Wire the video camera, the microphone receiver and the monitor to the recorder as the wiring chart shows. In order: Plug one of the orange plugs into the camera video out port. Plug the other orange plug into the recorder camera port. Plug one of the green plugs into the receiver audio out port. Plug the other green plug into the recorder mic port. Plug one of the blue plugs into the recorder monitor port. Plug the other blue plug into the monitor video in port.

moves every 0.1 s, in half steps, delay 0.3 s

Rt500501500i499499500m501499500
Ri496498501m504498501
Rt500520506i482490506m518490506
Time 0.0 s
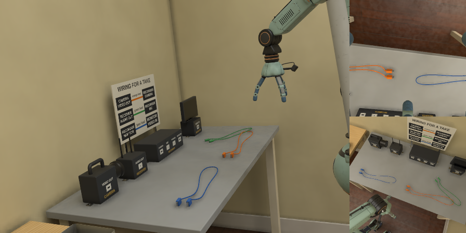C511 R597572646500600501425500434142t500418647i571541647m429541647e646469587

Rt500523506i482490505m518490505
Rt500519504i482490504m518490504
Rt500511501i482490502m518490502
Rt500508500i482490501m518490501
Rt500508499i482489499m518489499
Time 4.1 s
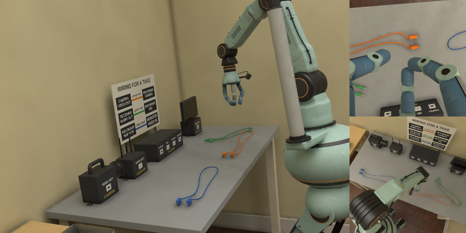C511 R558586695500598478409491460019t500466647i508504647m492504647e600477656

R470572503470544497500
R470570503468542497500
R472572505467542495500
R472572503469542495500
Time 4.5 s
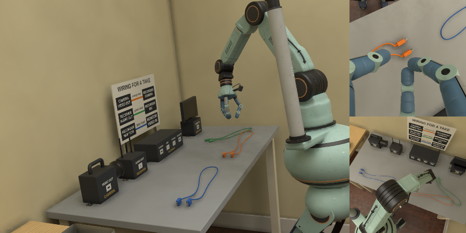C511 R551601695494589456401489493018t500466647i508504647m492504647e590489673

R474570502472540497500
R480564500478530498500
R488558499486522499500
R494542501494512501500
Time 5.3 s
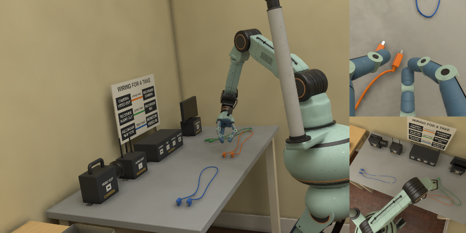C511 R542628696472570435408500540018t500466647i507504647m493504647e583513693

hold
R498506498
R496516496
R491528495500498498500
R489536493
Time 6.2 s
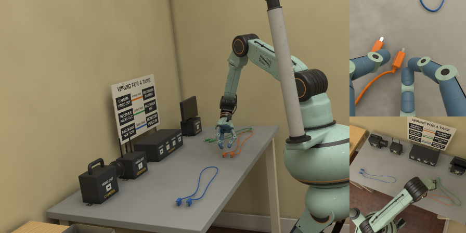C511 R540636694473571435408501539018t500466647i507504647m493504647e579520695

R498520498
R498512498
R500506498
Rm498501501
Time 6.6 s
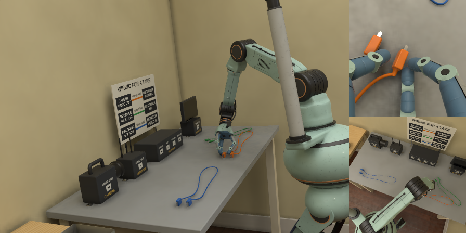C511 R539643693473571434408500538018t500466647i507504647m493504647e578524697

Rm496501501
Rm494501502
Rt500510500m493501502
Rt500512502m492502503
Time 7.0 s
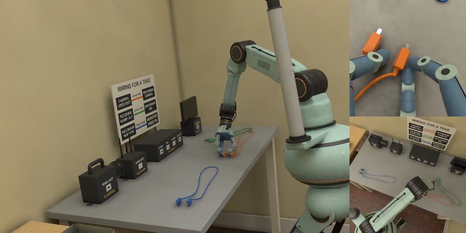C511 R539643693473571435408500538017t500466647i508504647m495504646e578524697

Rt500521494m491502504
Rt500523491m490502504
Rt500524488m489502505
Rt500522489i498497499m488501505
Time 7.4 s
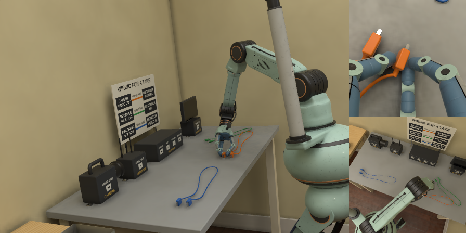C511 R539643693473571435408500538009t500479647i508505647m494504646e578524697

Rt500522488i497492497m487496505
Rt500522487i496487495m486492504
Ri495482492m488491502
Ri493481492m489490501
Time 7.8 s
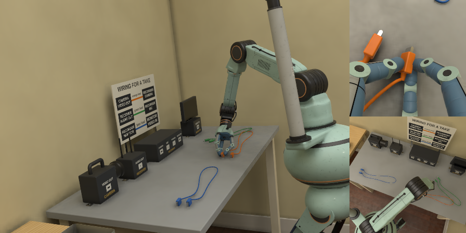C511 R539643693473571435408500538008t500487644i508510648m494509648e578524697

Ri491480491m490490500
hold
hold
R498496500
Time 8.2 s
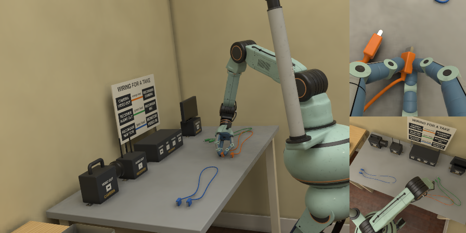C511 R539643693473571435408500538008t500487644i508508648m494509647e578524697

R498484500
R498464498i500494498m501493499
R496448496500502498500i500489497m507489496
R487448487496506496500i500485495m511486493
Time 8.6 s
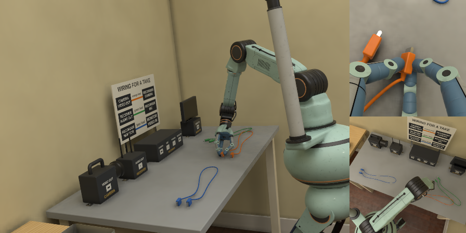C511 R539641693473571435408500538010t500487644i507509648m488509649e578523696

R474456476489510495500t500517489i496482493m509483493
R456470462483518492500i493481492
R443484449477524488500i491480490
R434494440473528487500
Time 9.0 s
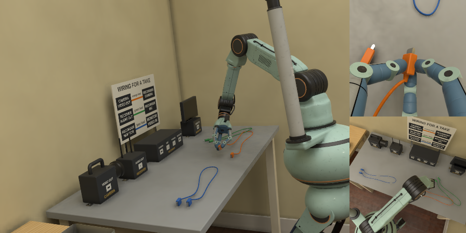C511 R536631690472569434410504542010t500490643i508512648m489511650e578515692

R429498434473532487500
R427500431471534487500
R425502431471532487500
R425502433471532487500
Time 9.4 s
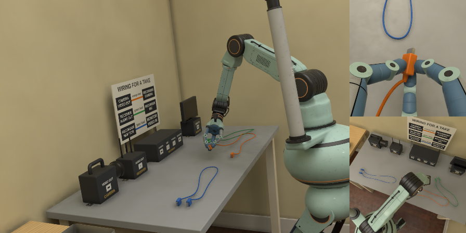C511 R521628677464559428421522558010t500490643i507511647m489511650e572517688

R425502429470534485500
R427500431472534485500
R425500431472534485500
R425502431471534487500
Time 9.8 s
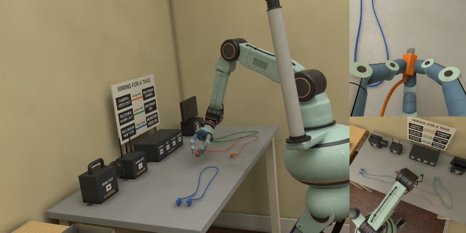C511 R504628662452548426440544567010t500490643i507511647m489511650e563521683

R427502431471534487500
R427502429473534487500
R425502429472534485500
R425502431472534485500
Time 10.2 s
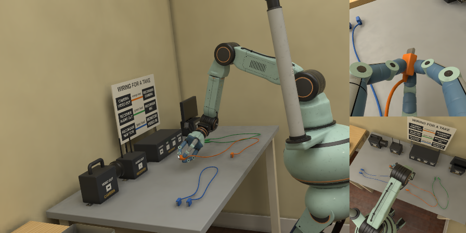C511 R487628647439538430463565567010t500490643i507511647m489511650e554524674

R425500431473534487500
R425500429471534487500
R427500429473534487500
R425502429472534485500
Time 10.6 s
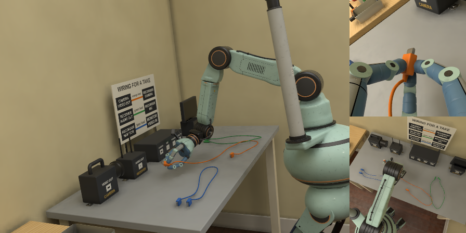C511 R470627631427532439487581557010t500490643i507511647m489511650e546527661

R425502429472534485500
R425500431472534485500
R427500431473534487500
R432506440477530488500
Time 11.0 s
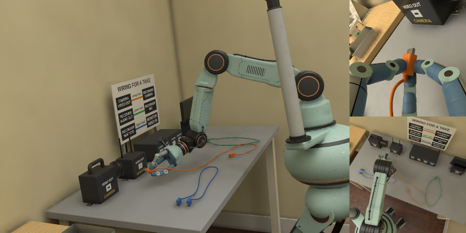C511 R453627616417528451509592538010t500490643i507511647m489511650e539530646

R437510452481526488500
R443516469485520491500
R450522485489514495500
R460530498494508497500
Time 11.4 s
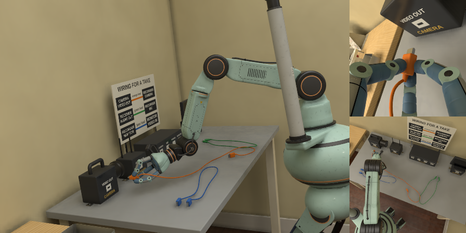C511 R438628603411529464524596516010t500490643i507511647m489511650e535535631

R469530507
R479524510
R487516509
hold
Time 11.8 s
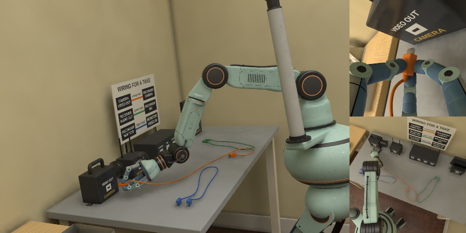C511 R429633602410529468528596509010t500490643i507511647m489511650e533543628

R498502502
hold
hold
hold
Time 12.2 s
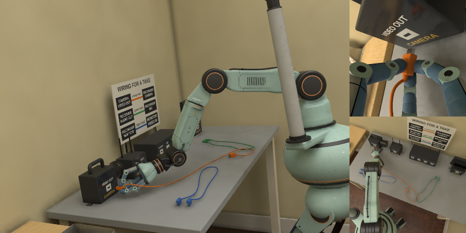C511 R427636603410529468528596510010t500490643i507511647m489511650e532546628

R496500500
R490498501500500502500
R484498502500498504500
R478496504500496504500
R482498504500496504500
R488498501
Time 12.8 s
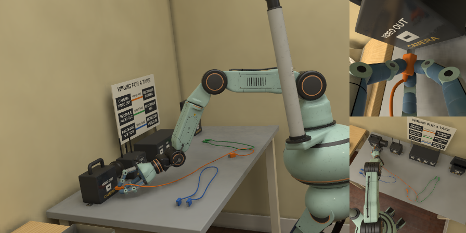C511 R425635603410528468526596510010t500490643i507511647m489511650e532548628

R488498499
R488500497
R489500495
R491500495
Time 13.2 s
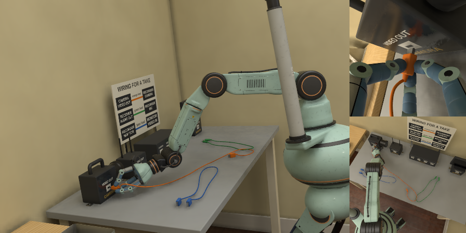C511 R421635604410527466525596511010t500490643i507511647m489511650e532551629

R492500497
R494502497
hold
R494502501
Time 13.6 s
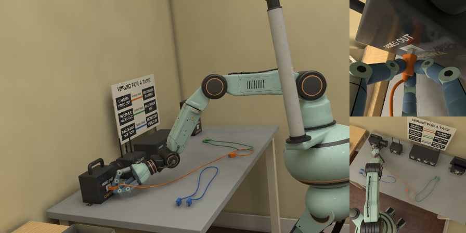C511 R419635603410527466524596511010t500490643i507511647m489511650e531552628

R492502505
R491502509
hold
R492502505500500500500
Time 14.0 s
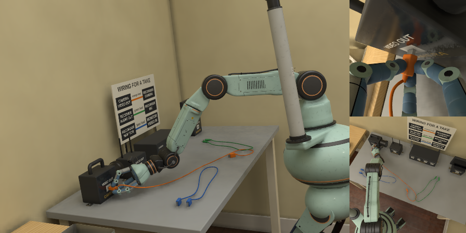C511 R419635603410527466524596511010t500490643i506511647m489511650e531552628

hold
hold
hold
R490500505
R488500505
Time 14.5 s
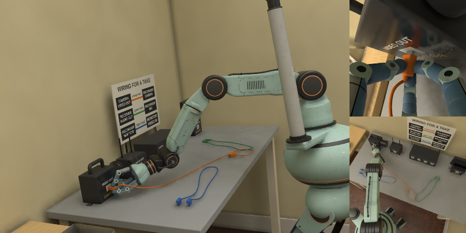C511 R419635603410526466524596511010t500490643i506511647m489511650e531553629

R485500507
R483502508
R481502510
R483502508
R483502508
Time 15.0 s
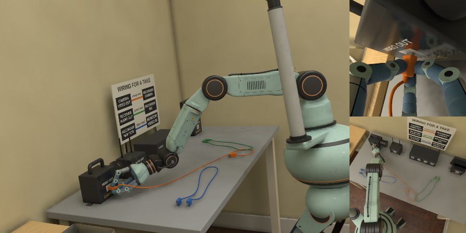C511 R418635604410527466524596511010t500490642i506511647m489511650e531554629

R483502508
hold
hold
R488502503
R494502501
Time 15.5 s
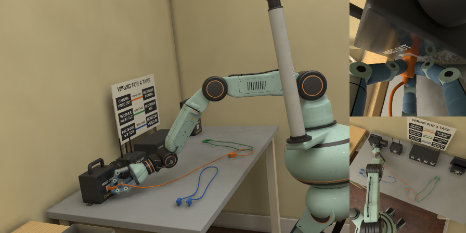C511 R417635604410527466524596511009t500491642i505512646m489511650e531554629

R498502498
R502502498
hold
R500502498
hold
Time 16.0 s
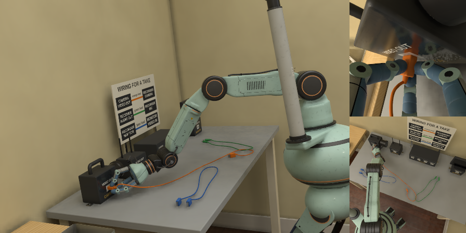C511 R418635604410527466524596511009t500490642i506512647m489510650e531553629

hold
Rt500488500i507504499m494503500
Rt500490498m491505500
Rt500491497i507505499
Rt500494500i509505500m495503500
Rt500498504i506499501m499498499
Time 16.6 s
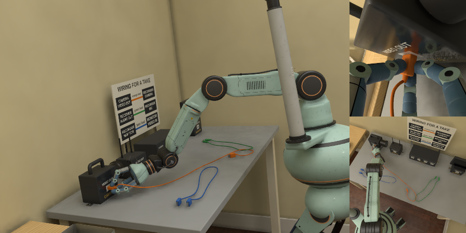C511 R418635604410527466524596511014t500485642i508512646m488511649e531554629

Rt500499505i504496501m501497498
Rt500500504i501495501m501497498
Ri501494501
Ri502493501
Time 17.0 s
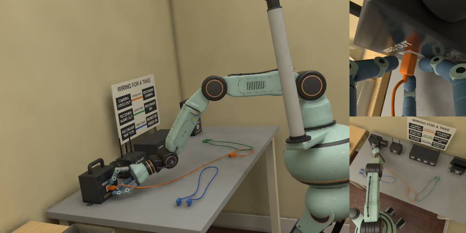C511 R418635603410527466524596511029t500478643i517515646m482513649e531553629

Ri503493502
Ri505493501
Ri506495501
Ri507496500
R503496506508500497500i508498499
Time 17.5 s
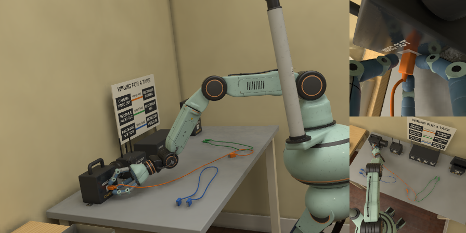C511 R418635603410527466525596511025t500478646i517510647m483511647e531553629

R509494511518500494500i508499499
R522490518527500487500i507501499
R530484523535500483500i505505501
R534470521533498485500i498504501m499500500
R536456517525498488500t500500501i495501501
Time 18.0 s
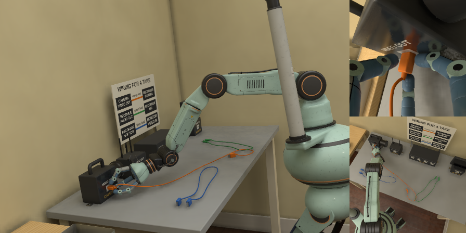C511 R420635605411533469528594519028t500478646i521508646m483511647e532546629

R540446516517498490500i495499500
R546442518512498495500
R557454527512494499500i498499500
R568472538514490501500
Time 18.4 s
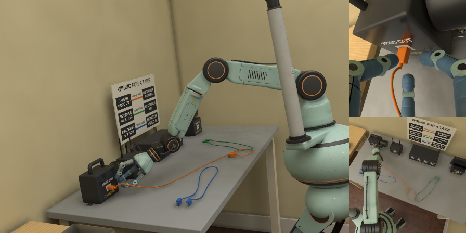C511 R428627610415547477537585538029t500478646i521512647m482511647e537529630

R579490549516486500500
R588500556520482500500
R588506558522482500500
R590506560522482500500
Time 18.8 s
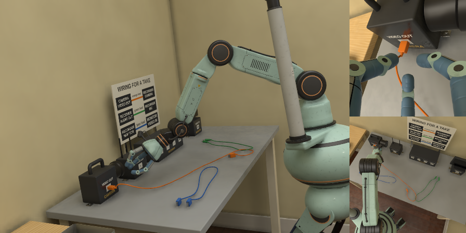C511 R441619616416550477535580549027t500478647i518511647m482511647e544516635

R592506560522482500500
R590506560522482500500
R590506560522482500500
R592508560520482500500
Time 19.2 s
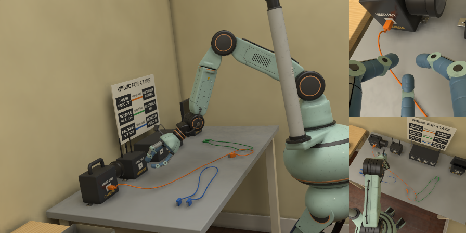C511 R461620629419553476527570566027t500478647i518511647m482511647e550508645

R592506560520482502500
R592506560522482502500
R590506560522482500500
R590508558522482500500
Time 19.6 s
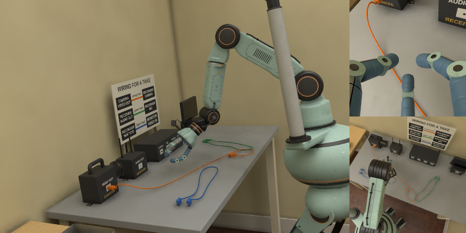C511 R481622642422557475517558579027t500478647i518511647m482511647e558503655

R592508560522482500500
R590506558522482500500
R590506558522482500500
R592506560522482500500
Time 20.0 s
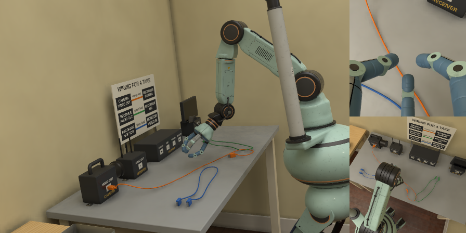C511 R502623655425561475505543590027t500478647i518511647m482511647e567500665

R590506560522482500500
R592506560522482500500
R590508558520482500500
R590508558522482500500
